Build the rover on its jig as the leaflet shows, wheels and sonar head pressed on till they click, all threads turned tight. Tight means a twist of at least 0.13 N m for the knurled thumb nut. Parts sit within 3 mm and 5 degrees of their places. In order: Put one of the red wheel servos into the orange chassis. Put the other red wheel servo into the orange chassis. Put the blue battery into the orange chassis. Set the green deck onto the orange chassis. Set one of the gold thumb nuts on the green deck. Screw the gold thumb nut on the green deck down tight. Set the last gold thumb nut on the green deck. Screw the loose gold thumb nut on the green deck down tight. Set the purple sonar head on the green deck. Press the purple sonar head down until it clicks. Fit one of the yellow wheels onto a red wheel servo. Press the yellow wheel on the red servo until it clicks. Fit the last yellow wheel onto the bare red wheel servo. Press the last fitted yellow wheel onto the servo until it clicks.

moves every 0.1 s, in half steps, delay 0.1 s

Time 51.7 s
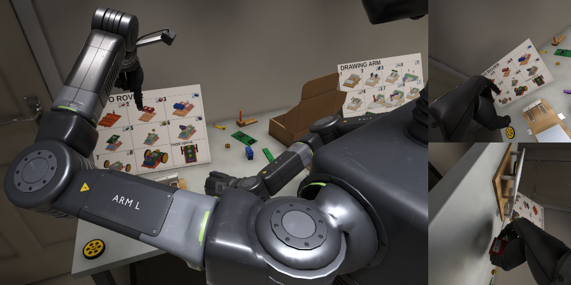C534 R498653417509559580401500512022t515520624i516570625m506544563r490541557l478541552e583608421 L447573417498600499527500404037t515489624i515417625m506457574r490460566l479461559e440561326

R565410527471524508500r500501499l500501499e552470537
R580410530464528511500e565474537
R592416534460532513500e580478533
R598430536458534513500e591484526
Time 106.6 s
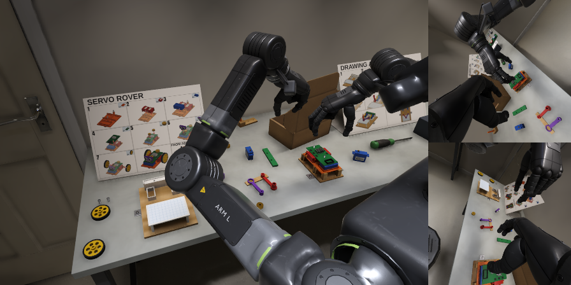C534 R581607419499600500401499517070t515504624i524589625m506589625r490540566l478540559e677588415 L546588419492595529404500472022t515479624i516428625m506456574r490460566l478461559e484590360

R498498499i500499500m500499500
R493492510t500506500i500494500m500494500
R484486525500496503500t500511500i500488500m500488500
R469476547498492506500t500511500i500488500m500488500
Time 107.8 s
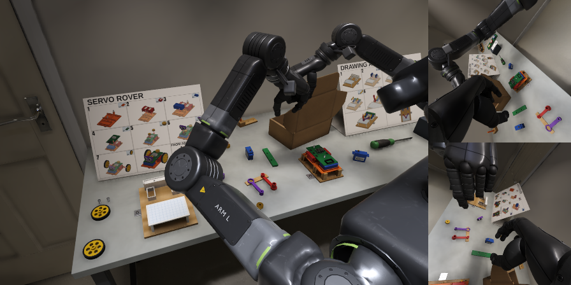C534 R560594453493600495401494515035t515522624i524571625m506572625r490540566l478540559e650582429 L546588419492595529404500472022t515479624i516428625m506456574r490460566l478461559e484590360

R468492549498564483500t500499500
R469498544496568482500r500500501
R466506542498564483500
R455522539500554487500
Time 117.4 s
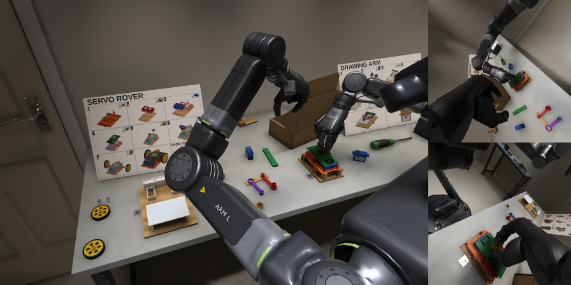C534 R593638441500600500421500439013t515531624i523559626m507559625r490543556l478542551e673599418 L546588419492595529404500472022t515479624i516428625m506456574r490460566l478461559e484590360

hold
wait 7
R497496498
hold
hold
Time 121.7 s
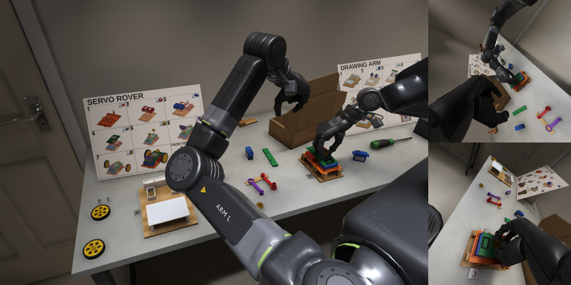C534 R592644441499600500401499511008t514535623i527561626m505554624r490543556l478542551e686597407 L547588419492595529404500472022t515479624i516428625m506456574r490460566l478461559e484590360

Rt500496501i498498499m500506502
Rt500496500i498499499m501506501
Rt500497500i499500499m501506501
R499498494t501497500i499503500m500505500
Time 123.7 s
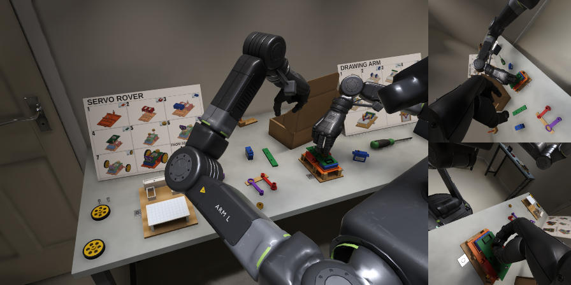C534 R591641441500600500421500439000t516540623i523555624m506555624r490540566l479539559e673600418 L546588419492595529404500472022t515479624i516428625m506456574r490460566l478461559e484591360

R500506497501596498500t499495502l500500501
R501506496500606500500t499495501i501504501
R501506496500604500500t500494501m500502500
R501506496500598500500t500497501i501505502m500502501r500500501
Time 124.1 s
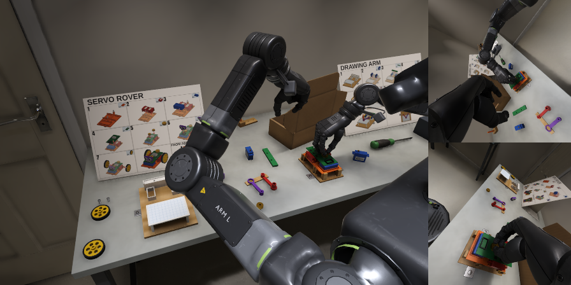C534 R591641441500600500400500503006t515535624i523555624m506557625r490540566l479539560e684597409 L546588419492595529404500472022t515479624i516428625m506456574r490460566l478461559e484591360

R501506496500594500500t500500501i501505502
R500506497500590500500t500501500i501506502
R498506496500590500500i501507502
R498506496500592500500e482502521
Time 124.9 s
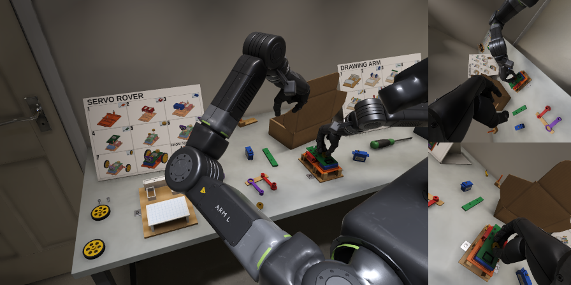C534 R591642441500600501483499599009t515535624i524560626m506558625r490540566l479539560e675600417 L546588419492595529404500472022t515479624i516428625m506456574r490460566l478461559e484591360

R498504496498610499500e392512564
R496504495498592499500e411472548
R498506493500578500500e433430535
R499506494500564500500e445426523
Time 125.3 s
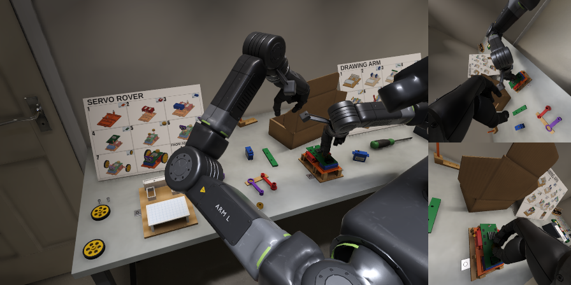C534 R591641441500600500549500587008t515535624i524558626m506559625r490540566l479539560e656595427 L546588419492595529404500472022t515479624i516428625m506456574r490460566l478461559e484591360

R499506494500536500500
R499506494498514499500
hold
hold
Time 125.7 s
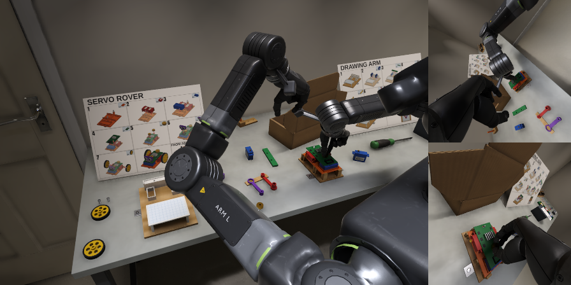C534 R591641441500600501562499578008t515535624i524558626m506558625r490540566l479539560e652589429 L546588419492595529404500472022t515479624i516428625m506456574r490460566l478461559e484591360

R498496496e503488500
R498488496499492502500e508478496
R498488496499454502500e540470483
R501492496500412500500m500499499e581482466
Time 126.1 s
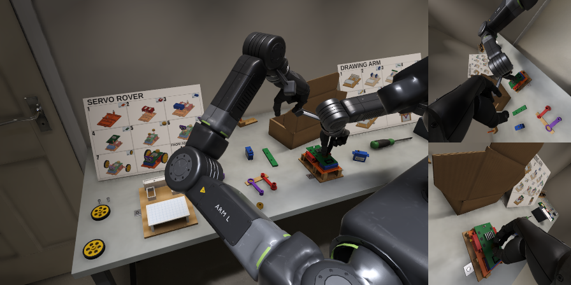C534 R591640441500600500552500585008t515535624i524558626m506559627r490540566l479539560e655586428 L546588419492595529404500472022t515479624i516428625m506456574r490460566l478461559e484591360

R504496495500386500500e608504446
R504498495500382500500
R501496498500386503500
R500498497500390503500
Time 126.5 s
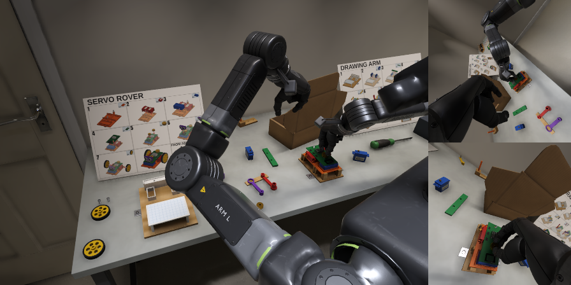C534 R591640440501600499476501597008t515535624i524558626m506558625r490540566l479539560e676588416 L547588419492595529404500472022t515479624i516428625m506456574r490460566l478461559e484590360

R498496499502396501500
R500496500502404501500
R500498500499410502500
R500498500499412502500
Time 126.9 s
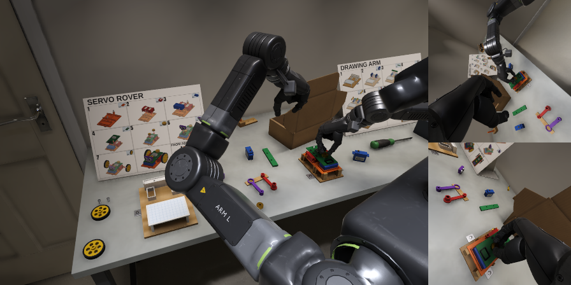C534 R592640440501600500419501559008t515535624i524558626m506558625r490540566l479539560e687591406 L546588419492595529404500472022t515479624i516428625m506456574r490460566l478461559e484591360

R499496502500414503500
R500496500500410503500
R500498500502406501500e474492528
R498496499502404501500
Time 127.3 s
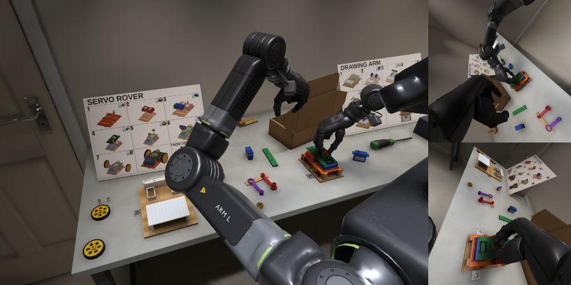C534 R592640441500600500400500501008t515535624i524558626m506558625r490540566l479539560e685591409 L546588419492595529404500472022t515479624i516428625m506456574r490460566l478461559e484591360

R498496499500394500500
R498500496500390500500
R497506498500422500500
R500512497500472500500
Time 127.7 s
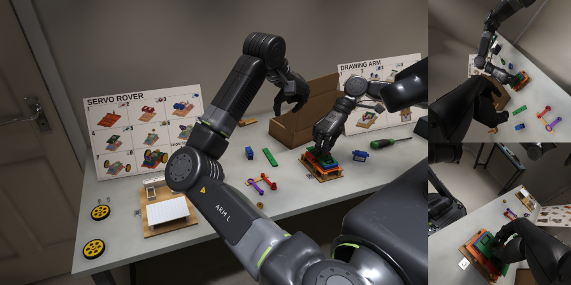C534 R591641441500600500421500439008t515535624i524558626m506558625r490540566l479539560e673590418 L546588419492595529404500472022t515479624i516428625m506456574r490460566l478461559e484591360

R502512497500536500500
R504506495501586498500e555500457
R504504495501606498500
R502506497500604500500t501501500
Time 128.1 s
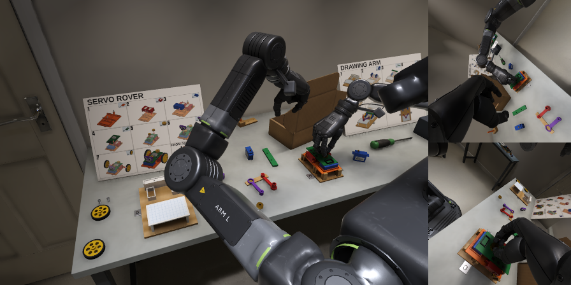C534 R591642441501600501402501478008t515535624i524558626m506558625r490540566l479539560e681591412 L546588419492595529404500472022t515479624i516428625m506456574r490460566l478461559e484590360

R501506498499596502500
R501506498500592500500
R501506496500590500500
R501506496500590500500m500501502
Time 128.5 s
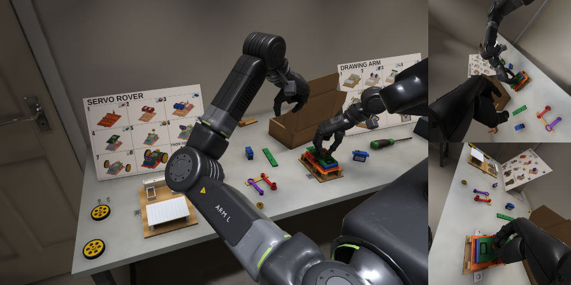C534 R591642441500600500409500541007t515536625i524558626m506558624r490540566l479539560e687591406 L546588419492595529404500472022t515479624i516428625m506456574r490460566l478461559e484591360

R499506494500588500500
R499506494500590500500e477488528
R499506494500598500500
R499506494500606500500
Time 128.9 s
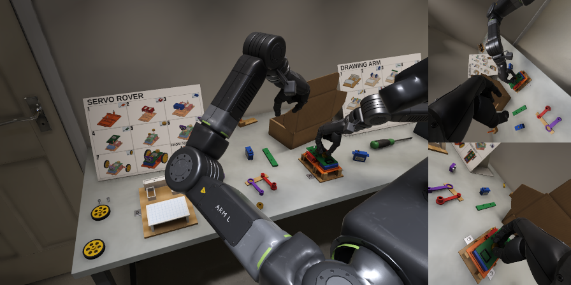C534 R591641441500600500450500587007t515536624i524558626m506558625r490540566l479539560e682590411 L546588419492595529404500472022t515479624i516428625m506456574r490460566l478461559e484591360

R498506493500612500500e405478573
R498506493497618500500
R498506493497620500500e382480566
R498506493498618499500e383470552
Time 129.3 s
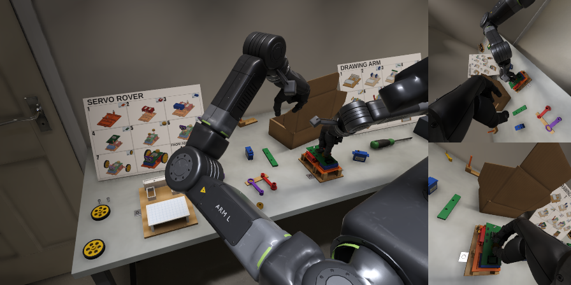C534 R591641441499600500528500596007t515536624i524558626m506559625r490540566l479539560e662585424 L546588419492595529404500472022t515479624i516428625m506456574r490460566l478461559e484591360

R498500493501586498500e419468531
R498492493
R500490493500480500500
R501492496499424502500m500498500e569498472
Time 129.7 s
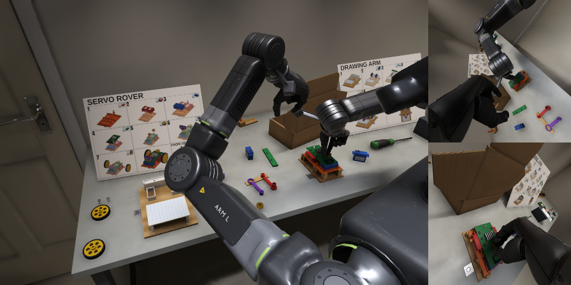C534 R591641440501600500556500583007t515536624i524558626m506559626r490540566l479539560e653581428 L546588419492595529404500472022t515479624i516428625m506456574r490460566l478461559e484591360

R502494497499392502500m500499499e603508453
R502496497502382501500
R500496497502382501500
R500498497502386501500
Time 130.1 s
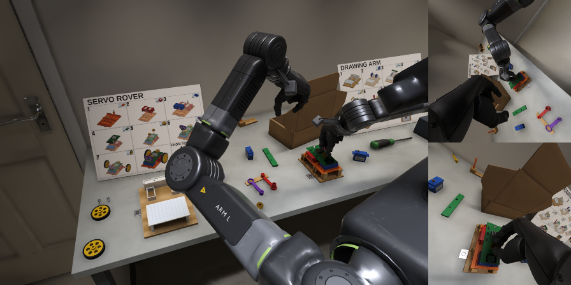C534 R591640440501600499481501598007t515536624i524558626m506558626r490540566l479539560e675585417 L547588419492595529404500472022t515479624i516428625m506456574r490460566l478461559e484591360

R498496499500394503500
R500496500500404503500
R500496500500410503500
R501498498500412503500
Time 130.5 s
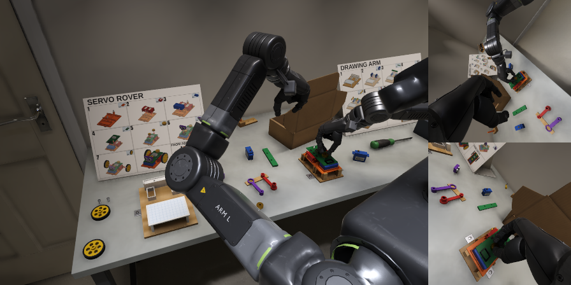C534 R592640440501600499423501563007t515536624i524558626m506558625r490540566l479539560e686590407 L546588419492595529404500472022t515479624i516428625m506456574r490460566l478461559e484591360

R500496500500414503500e505498496
R497496500502414501500
R497496500502410501500
R500498497500406500500e465488536
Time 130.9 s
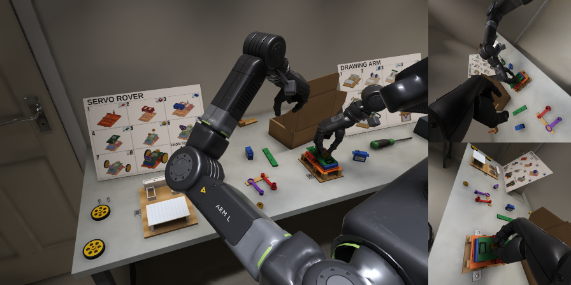C534 R592640441500600500400500508007t515536624i524558626m506558625r490540566l479539560e685589408 L546588419492595529404500472022t515479624i516428625m506456574r490460566l478461559e484591360

R500498497500398500500
R498496499500388500500e436480555
R497502498499408502500
R497510498500450503500
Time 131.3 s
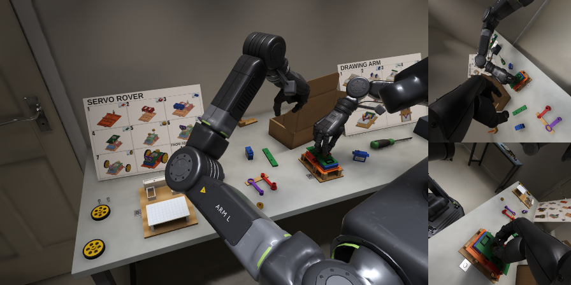C534 R591640441500600500419500441007t515536624i524558626m506558625r490540566l479539560e674586418 L546588419492595529404500472022t515479624i516428625m506456574r490460566l478461559e484591360

R501514496500510500500
R504508495501568498500
R504504495501600498500t500499500
R502504494500602500500e560508450
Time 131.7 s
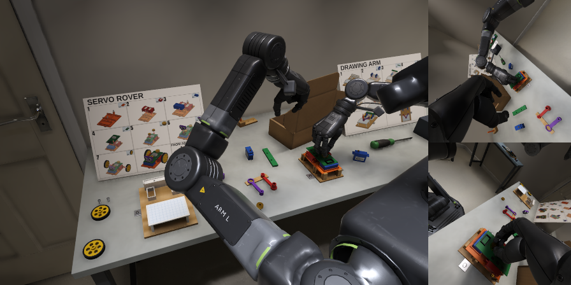C534 R591642441500600500405501470006t513538624i524558626m506559626r490540566l479539560e680588413 L546588419492595529404500472022t515479624i516428625m506456574r490460566l478461559e484591360

R499504494500598500500i499500500
R499502494500592500500t503497501
R499504494500590500500m500499499
R498504493500588500500
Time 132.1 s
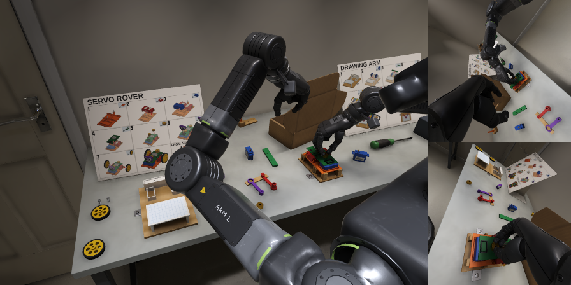C534 R592642441501600500406501534006t513537624i523557625m506558625r490540566l479539560e687589406 L546588419492595529404500472022t515479624i516428625m506456574r490460566l478461559e484591360

R499504492502586501500t504497501i500501500m500499499
R498502493502586501500
R498502493500588503500m500498500e469484531
R495502494500596503500t504496502
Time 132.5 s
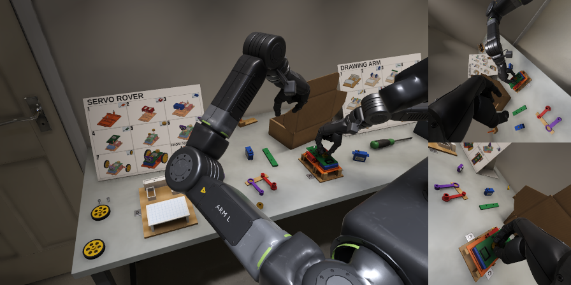C534 R592642441501600500442500581007t514537624i523558625m506559625r490540566l479539560e684588409 L546588419492595529404500472022t515479624i516428625m506456574r490460566l478461559e484591360

R495502494502604501500t505496502
R495502494500610500500m500498499e403462572
R495504494500616500500
R494504495502620501500t504495501
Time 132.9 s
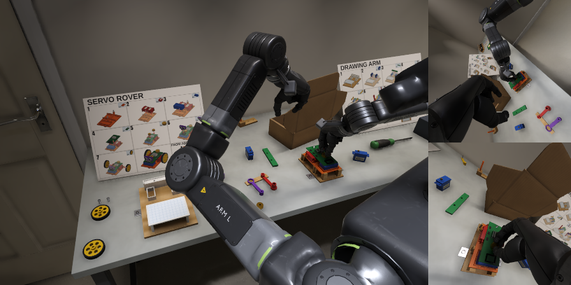C534 R592642441500600499513501599007t515537624i523558625m506558626r490540566l479539560e666581422 L546588419492595529404500472022t515479624i516428625m506456574r490460566l478461559e484591360

R494502495503612500500t504495501i501499500m500497499e388472546 Le502498501
R494502495503572500500e429472524
R495502496501532498500t504494501e466482509
hold
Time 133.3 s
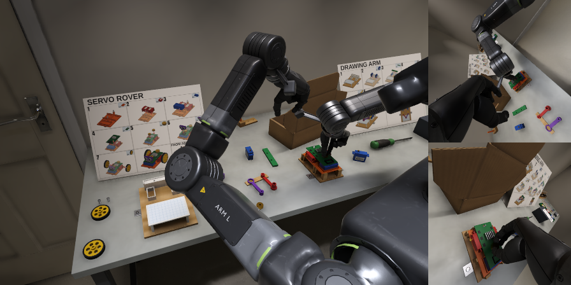C534 R591642441501600500562499578011t518533625i524558625m506559626r490540566l479539560e651577428 L546588419492595529404500472022t515479624i516428625m506456574r490460566l478461559e484590360

Rt501499500
R496502495500500503500t498502500i499500500m500495498
R496496495t497504499
R496488495t497504499
R495484496500474503500t497504499m499494498
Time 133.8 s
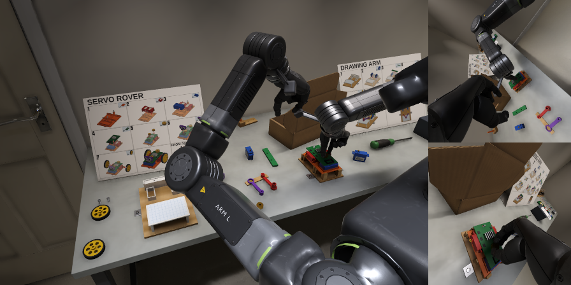C534 R591642441501600500562500578010t517533625i523558625m507560626r490540566l479539560e651576428 L546588419492595529404500472022t515479624i516428625m506456574r490460566l478461559e484590360

R497488498500430503500
R500494497500396503500t500501500m499495498e600516458
R501496496502382501500m500497498
R501496496500384500500t500499500
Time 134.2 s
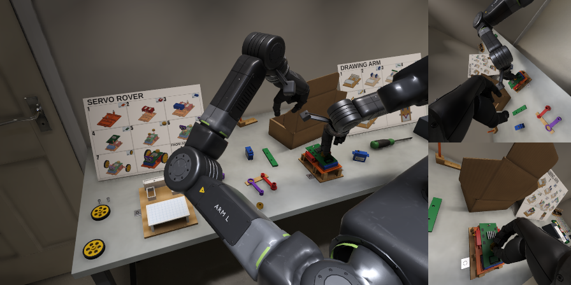C534 R591641440500600499516501599005t515536624i523558625m506555625r490540566l479539560e668579420 L546588419492595529404500472022t515479624i516428625m506456574r490460566l478461559e484590360

R500496497501390498500m501499499
R500496497502396501500m501500500
R500498497502402501500m500503501
R501498498500408500500m500504502
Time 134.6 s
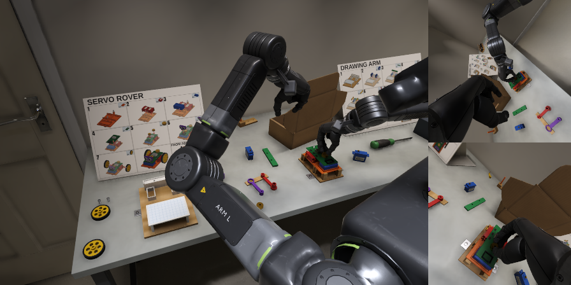C534 R591640440500600500443500583006t515536624i523558625m507554624r490540566l479539560e685587408 L546588419492595529404500472022t515479624i516428625m506456574r490460566l478461559e484591360

R501498498500412500500
R500498500499412502500e508500493
R500498500499414502500
R498498499502412501500
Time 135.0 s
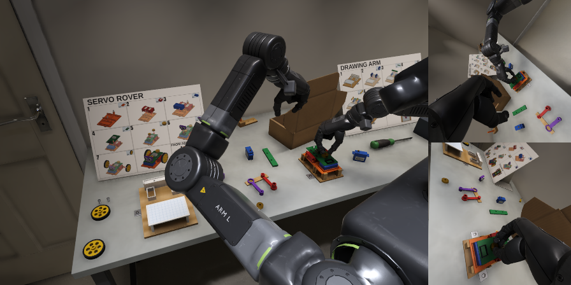C534 R592640441500600500406500535007t515535624i523558625m506558625r490540566l479539560e687588406 L546588419492595529404500472022t515479624i516428625m506456574r490460566l478461559e484590360

R498498499502410501500
R498498499500406500500
R498498499500396500500
R498500496500396500500
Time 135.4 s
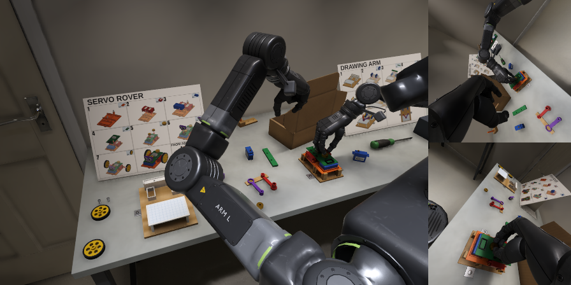C534 R592640441500600500404500472007t515535624i523558625m506558625r490540566l479539560e678586414 L546588419492595529404500472022t515479624i516428625m506456574r490460566l478461559e484590360

R498506496500432500500
R498512496500484500500
R501510496500546500500
R504506495501590498500
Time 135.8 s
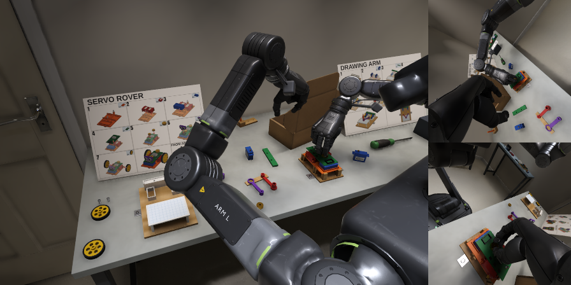C534 R591642441500600500419500441007t515535624i523558625m506557624r490540566l479539560e675587417 L546588419492595529404500472022t515479624i516428625m506456574r490460566l478461559e484590360

R504504498501604498500
R502506497500600500500
R501506498502594501500
R502506497500590500500
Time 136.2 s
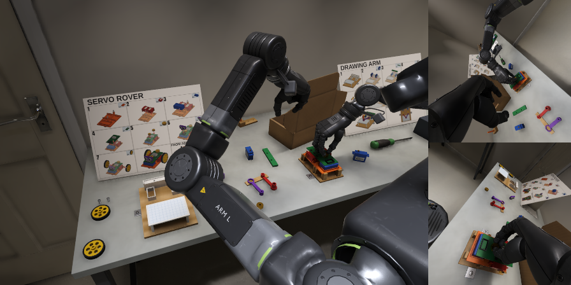C534 R591642441500600500400500505007t514535624i523558625m506557624r490540566l479539560e685589408 L546588419492595529404500472022t515479624i516428625m506456574r490460566l478461559e484590360

R501506496500588500500m500501502
R501506496500588500500t501500500
R500506493500588500500
R500506493500590500500
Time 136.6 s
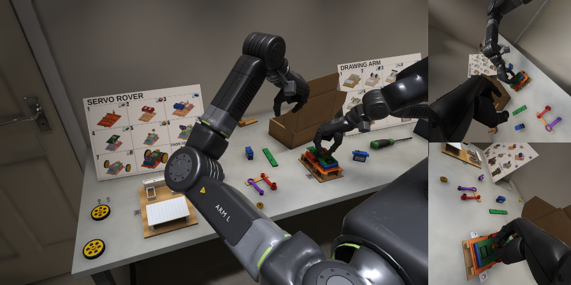C534 R591642441500600501421500561007t515536624i523558625m506558625r490540566l479539560e686590407 L546588419492595529404500472022t515479624i516428625m506456574r490460566l478461559e484590360

R499506494500600500500
R499506494499610502500
R498506493499616502500e403476575
R498506493498618499500
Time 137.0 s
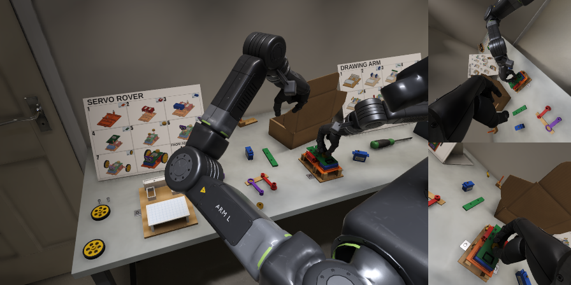C534 R591642441499600500481499598008t515536624i523558625m506558625r490540566l479539560e673587418 L546588419492595529404500472022t515479624i516428625m506456574r490460566l478461559e484590360

R498506493498620499500e376468564
R498504493500616500500
R498498493500578500500e429486527
R498490493500528500500
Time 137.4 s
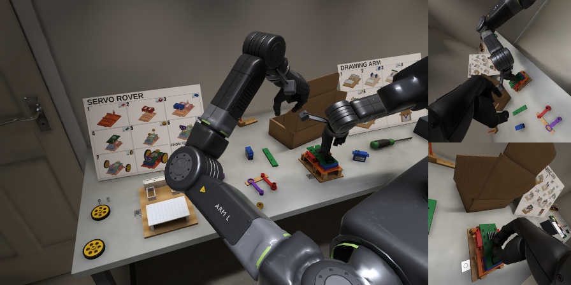C534 R591641441500600501557499582008t515536624i523558625m507560626r490540566l479539560e653582428 L546588419492595529404500472022t515479624i516428625m506456574r490460566l478461559e484590360

R499490494500466500500m499498500
R501492496499416502500e577498468
R502496497499388502500m500499499
R502496497502380501500
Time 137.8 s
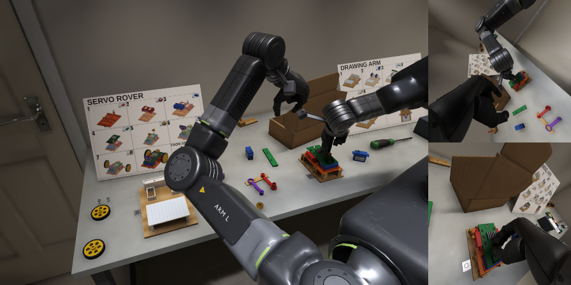C534 R591640440500600499529501596008t515536624i523558625m506558626r490540566l479539560e664582423 L546588419492595529404500472022t515479624i516428625m506456574r490460566l478461559e484590360

R500498497502384501500
R500496497502388501500
R498496499502396501500
R500496500500404503500
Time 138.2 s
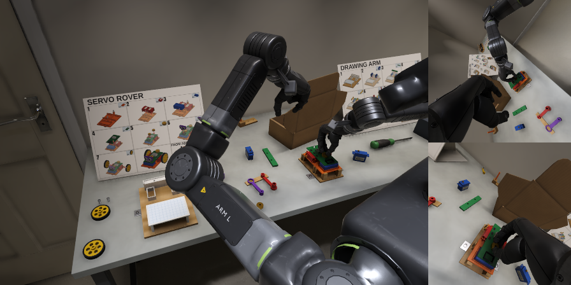C534 R591640440501600500451501587007t515536624i523558625m506558625r490540566l479539560e683588410 L546588419492595529404500472022t515479624i516428625m506456574r490460566l478461559e484591360

R500498500499408502500
R500496500500412503500
R498496499500414503500
R498496499500414503500e490492513
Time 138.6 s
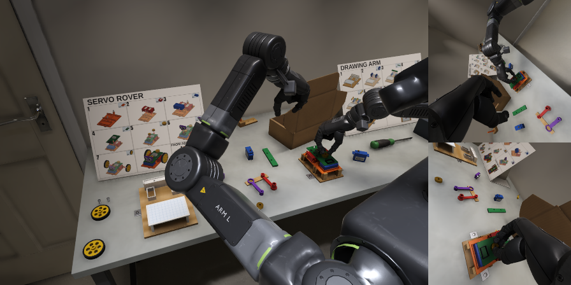C534 R592640440501600500409501541007t515536624i523558625m506558625r490540566l479539560e687590406 L546588419492595529404500472022t515479624i516428625m506456574r490460566l478461559e484591360

R498496499502410501500
R500496500502406501500
R498500499500398500500
R498498499500390500500
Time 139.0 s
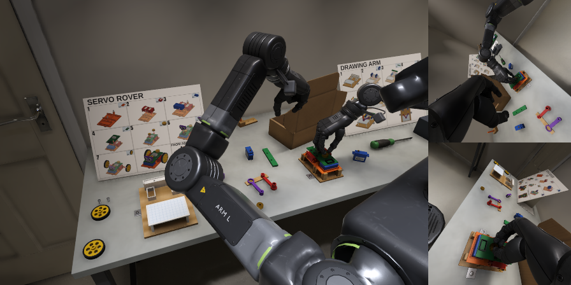C534 R592640441500600500402500479007t515536624i523558625m506558625r490540566l479539560e680588413 L546588419492595529404500472022t515479624i516428625m506456574r490460566l478461559e484590360

R497502498500414500500
R498512496
R501514496500522500500
R504506495500576500500
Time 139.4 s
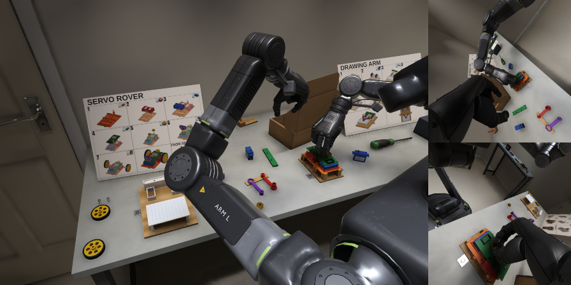C534 R591642441500600500421500438007t515536624i523557625m506558625r490540566l479539560e674589418 L546588419492595529404500472022t515479624i516428625m506456574r490460566l478461559e484590360

R504504495500602500500
R501502496500602500500i501501500
R499502494500594500500
R499502494500590500500t502499501
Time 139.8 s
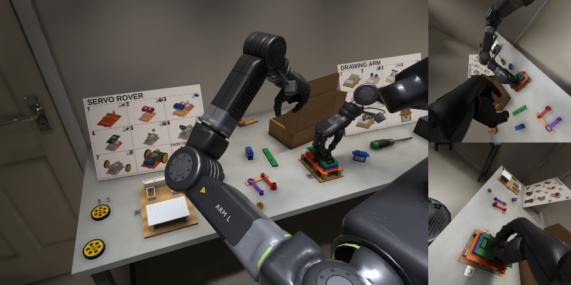C534 R592642441500600500400500499007t514536624i524557625m506559626r490540566l479539560e685590408 L546588419492595529404500472022t515479624i516428625m506456574r490460566l478461559e484590360

R499502494500588500500
R498502493500588500500t503499501
R498504493502588501500m500498499
R498504493502590501500e480488523
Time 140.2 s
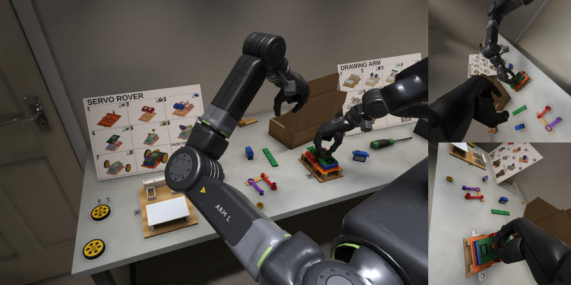C534 R592642441501600500418501557007t513537624i524558625m506559626r490540566l479539560e687591407 L546588419492595529404500472022t515479624i516428625m506456574r490460566l478461559e484590360

R496502492502594501500t504498501
R495502494502600501500t504497501i499500500
R495502494502604501500e418474566
R495502494500612500500t505497501m500497498e397470573
